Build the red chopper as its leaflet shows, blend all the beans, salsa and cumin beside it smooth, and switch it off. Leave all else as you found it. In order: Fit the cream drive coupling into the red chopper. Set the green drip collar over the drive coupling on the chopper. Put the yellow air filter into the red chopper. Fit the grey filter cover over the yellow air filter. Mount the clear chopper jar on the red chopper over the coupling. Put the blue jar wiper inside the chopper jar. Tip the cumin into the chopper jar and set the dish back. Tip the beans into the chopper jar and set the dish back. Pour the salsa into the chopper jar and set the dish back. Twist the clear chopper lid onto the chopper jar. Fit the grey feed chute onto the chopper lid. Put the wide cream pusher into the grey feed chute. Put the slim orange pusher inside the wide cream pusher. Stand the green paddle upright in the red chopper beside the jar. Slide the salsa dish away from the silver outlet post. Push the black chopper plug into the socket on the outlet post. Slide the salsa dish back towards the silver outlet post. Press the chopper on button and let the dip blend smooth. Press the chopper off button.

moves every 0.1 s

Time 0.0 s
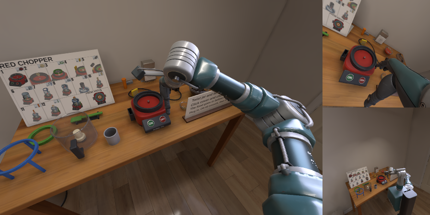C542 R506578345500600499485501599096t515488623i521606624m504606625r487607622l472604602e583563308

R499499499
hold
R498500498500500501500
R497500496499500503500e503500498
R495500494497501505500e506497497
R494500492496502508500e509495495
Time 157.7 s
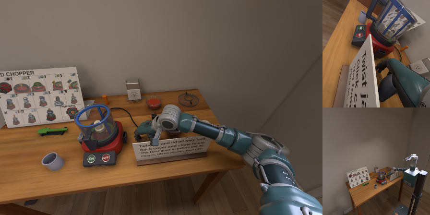C543 R484632334501600500408501538064t515507625i523586626m506586626r490540566l479539559e582595299

R502470500t500511500i500490500m501488500
R508463503500498503500t500510500i500490500m501494500
R517460507500495505500t500502500i500494500m500494500
R530460514501492508500t500502500i500496500
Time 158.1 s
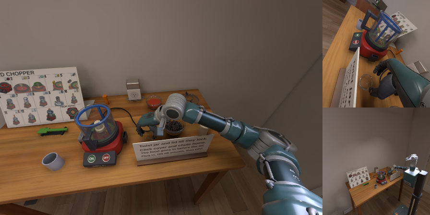C543 R487618335497600500407497535040t515519625i524574626m507575626r490540566l479539559e585589300

R540463519501490511500i500497499m500497499
R545474522501487514500t501509498i500494498m500495498r500500498l500500499
R546485523501484516500t500501500i500499500m500500499r500500499l500499500
R547495524501483517500t500501500i500502500m500501500r500500501
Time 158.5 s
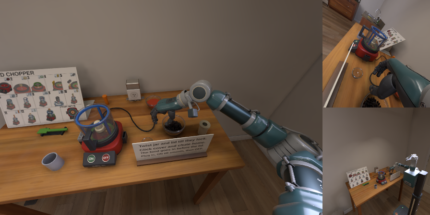C543 R504607344479598499404480519031t515523624i524569625m506570624r490540565l479539559e596586292

R549500525502483517500i500503501r500500501l500500501
R550504525502482517500
R550507525502483517500
R546513523501485515500
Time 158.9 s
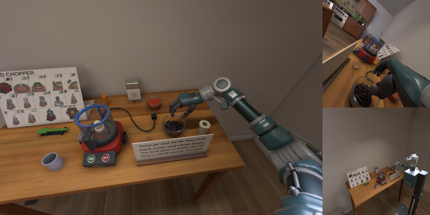C543 R523607354456590494410456496036t515521624i524572626m506572625r490540566l479539560e596590289

R539518520501487512500e481504516
R527516514501490508500
R516511508501493504500
hold
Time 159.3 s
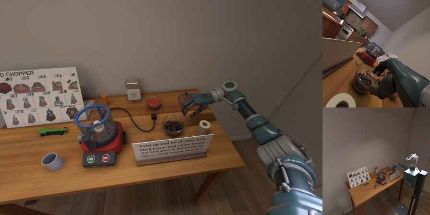C543 R536613360445583489419444483036t515521624i524572626m506572625r490540566l479539560e590592294

R501501499500499500500
hold
hold
hold
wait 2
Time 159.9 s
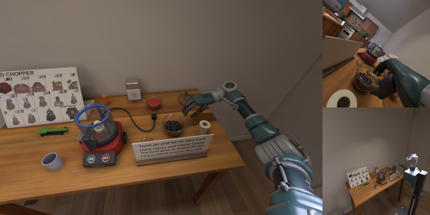C543 R536613360445583488419444483036t515521624i524572626m506572625r490540566l479539560e590592294

R498499498
hold
R498499499
hold
hold
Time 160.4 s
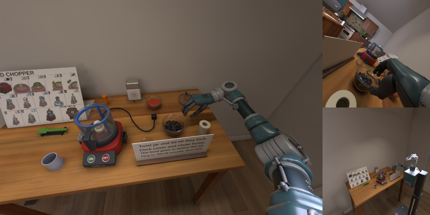C543 R536613361445583488419444483036t515521624i524572626m506572625r490540566l479539560e589592295

R499499498
R499500498
R497505497
R495511496
R492519496
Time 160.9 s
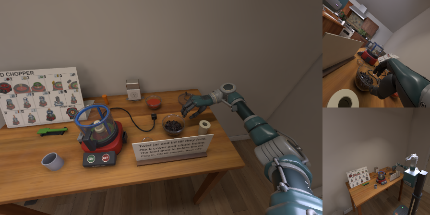C543 R535616360445583488419444483036t515521624i524572626m506572625r490540566l479539560e589593294

R491523496
R491522496
R493518497
R496512498
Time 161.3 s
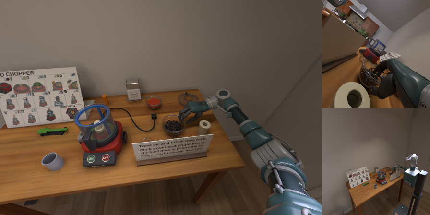C543 R532625359445583488419444483036t515521624i524572626m506572625r490540566l479539560e588596293

R497508498
hold
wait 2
Rt500503500i500497500m500498500
Rt500505500i500495500m500496500
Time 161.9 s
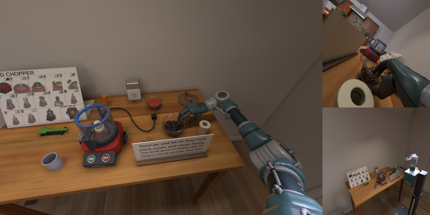C543 R532626359445583488419444483036t515521624i524572626m506572625r490540566l479539560e587597293

Rt500505500i500494500m500496500
Rt500505500i500494500m500496500
Rt500504500i500494500m500496500
Rt500504500i500494500m500496500
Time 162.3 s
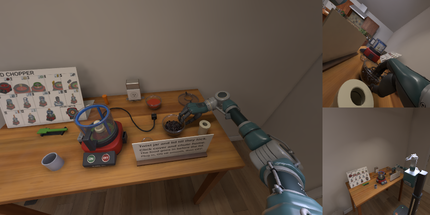C543 R532626359445583488419444483024t515527624i524565626m506567625r490540566l479539560e587597293

Rt500504500i500494500m500496500
Rt500504500i500494500m500496500
Rt500504500i500494500m500496500
Rt500504500i500494500m500496500
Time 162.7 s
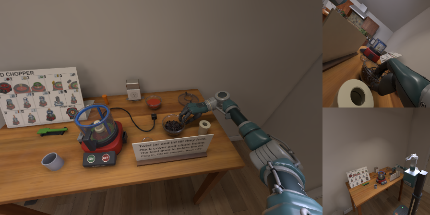C543 R532626359445583488419444483012t515532624i524557626m506562625r490540566l479539560e587597293

Rt500504500i500494499m500496500
Rt500504500i500499499m500496500
Rt500505500m500496500
Rt500505500m500495500
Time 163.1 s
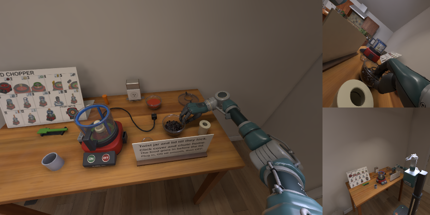C543 R532626359445583488419444483005t515536624i524555626m506557625r490540566l479539560e587597293

Rt500503500m500495500
Rm500499500
Rt502520492i497489496m499491495r500500498l500500498
Rt505538479i495480491m498483489r500500497
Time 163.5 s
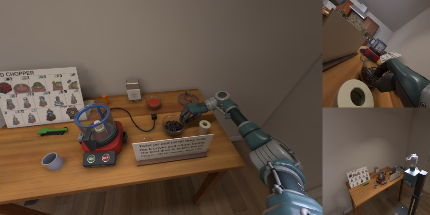C543 R532626359445583488419444483000t515540624i524555625m506555625r490540565l478539559e587597293

Rt508547466i494474486m498477484l501500497
Rt507546467r500500497
Rm496476484r500500497l501501497
Rt508545468i493474486r500500497
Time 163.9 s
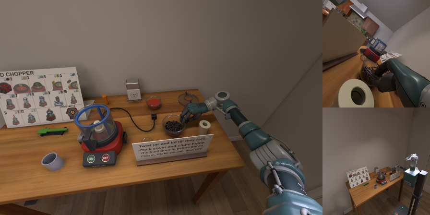C543 R532626359445583488419444483000t515542623i524554625m507555625r490540562l479540556e587597293

Rr500500497l500500498
Rr500500497l500500498
R499496499
R499492498r500501498l500501498
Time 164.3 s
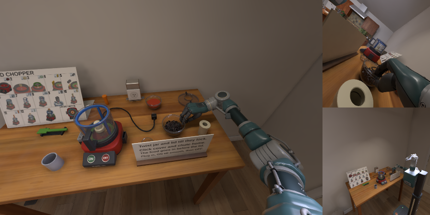C543 R532626359445583488419444483000t515542623i524554625m507555625r490540559l479540553e587597293

R499484498
R499477498
R499473499r499501498l500501499e505489503
R500473499
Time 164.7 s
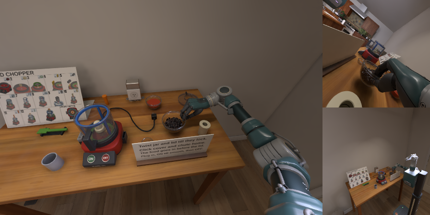C543 R532618359446583488419445483000t515542623i524554625m507555625r490541557l478541552e589595293

R500477499
R500485498t508545469r500502499
R499492498
R499496499500500501500
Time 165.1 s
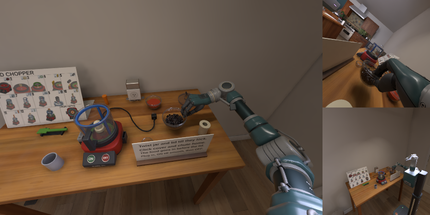C543 R532613359446583488419444482000t515542623i524554625m507555625r490543556l478542551e590592293

hold
Rm497475483l500500499
hold
hold
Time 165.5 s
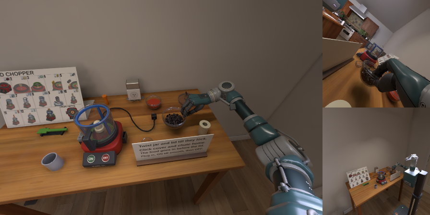C543 R532612359445583488419444482000t515542623i524554625m506555625r490543556l478542551e590592294

R498493498
R495485498500501501500
R491472497500502501500
R487463496500503501500
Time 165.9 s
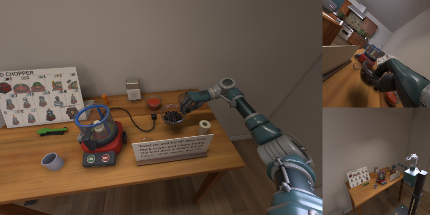C543 R529606358445583489419444484000t515542623i524554625m506555625r490543556l478542550e591591293

R484456496500504501500
R483454496500504501500e504486504
R483453496500504501500
R484454496500504501500
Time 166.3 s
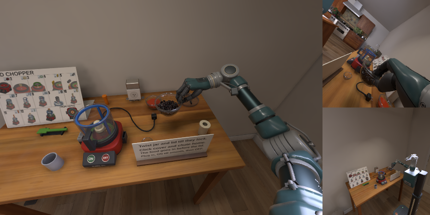C543 R523588358444583492418444489000t515542623i524554625m506555625r490543556l478542550e593586295

R481458496500504501500
R478462496500504501500
R474467495500504502500
R471471495501506502500
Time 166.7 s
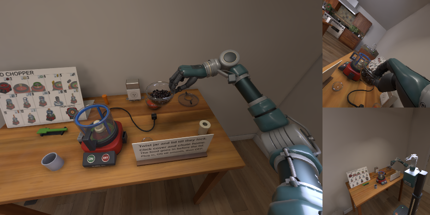C543 R514574357443582495418443493000t515542623i524554625m506555625r490543556l478542550e591582298

R467477494501508502500e498494504
R464482493500510502500
R460488492500511502500
R457492492500512502500
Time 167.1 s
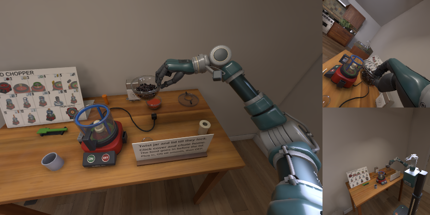C543 R499568355442582504418442504000t515542623i524554625m506555625r490543556l478542550e590580299

R455496492500511502500
R456499492500511502500
R458500492501512501500
R459500492501512501500e492492508
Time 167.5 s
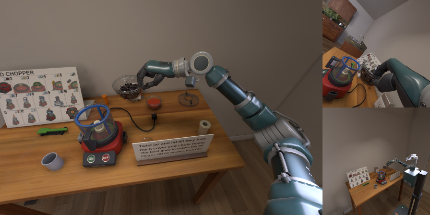C543 R482567353443581513421442517000t515542623i524554625m506555625r490543556l478542550e587580302

R453501492501512502500
R447504491501511502500
R450505491502510501500
R460504492504509499500
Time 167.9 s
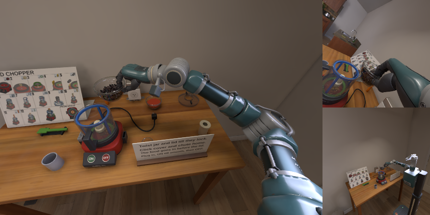C543 R463569351445581522424441528000t515542623i524554625m506555625r490543556l478542550e579577308

R477502494510506496500t508544469m498474482
R489500495515502493500
R496498496518501491500
R497497495518500491500
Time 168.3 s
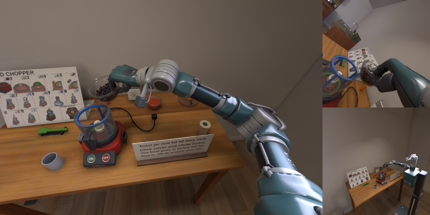C543 R459570351455580540419445520000t515542623i524554625m506555625r490543556l478542550e574575311

R496498494518500491500
R496497493518500491500
R495498492518500490500
R495498492518500490500
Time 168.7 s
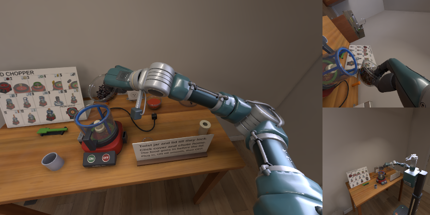C543 R458569349466573559412453507000t515542623i524554625m506555625r490543556l478542550e572572312

R495500492518500490500
R496501491518500491500
R495501490517500491500
R494500490517501491500
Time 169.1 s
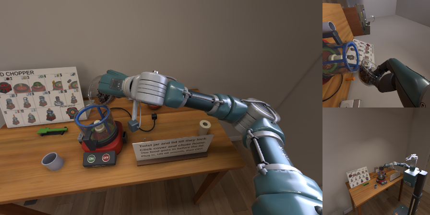C543 R457569347475561575406466497000t514542623i524553625m506555626r490543556l478542550e569571314

R494500490516501491500
R495500492514500492500t510544470i494477487m498472480
R496500493510500495500
R498500496507500497500
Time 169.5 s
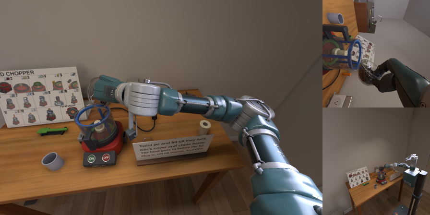C543 R455569345481550584403476493000t514542623i524552625m506556626r490543556l478542550e566570315

Re500497500
R499499498
hold
hold
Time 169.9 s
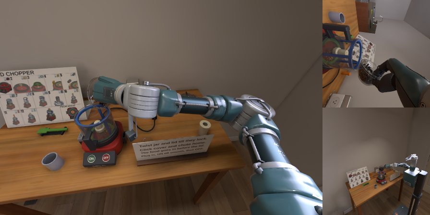C543 R455569345482549585403478492000t514542623i524552625m506556626r490543556l478542550e566569315

hold
hold
hold
hold
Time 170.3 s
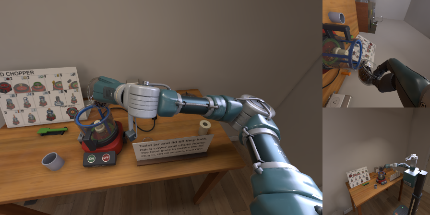C543 R455569345482549585403478492000t514542623i524552625m506556626r490543556l478542550e566569315

hold
Rt511544470m498471479
hold
hold
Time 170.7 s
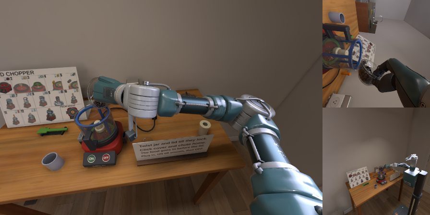C543 R455569345482549585403478492000t514541624i524552625m506555626r490543556l478542550e566569315

hold
hold
hold
hold
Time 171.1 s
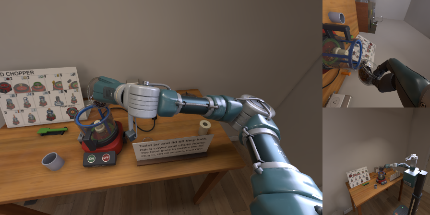C543 R455569345482549585403478492000t514541624i524552625m506555626r490543556l478542550e566569315

hold
hold
R498498497505501498500
R497498496509502497500m498471478
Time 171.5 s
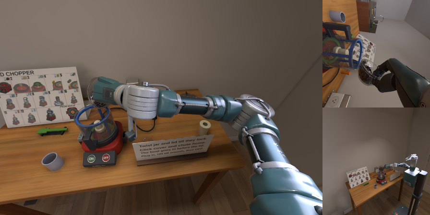C543 R455569345483546587402480492000t514541624i524552625m506555626r490543556l478542550e565568315

R496498496511503496500
R496498496511503496500
R496498495511503495500
R495499494510502495500
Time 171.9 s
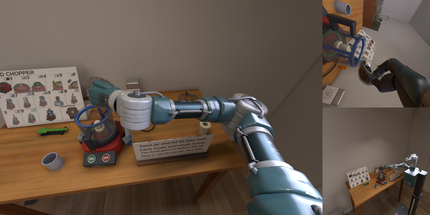C543 R454568344489534593401488493000t514541624i524552625m506555626r490543556l478542550e562568317

R495499493510501495500
R496499493511501495500
R496499492511500495500
R495499492511500494500
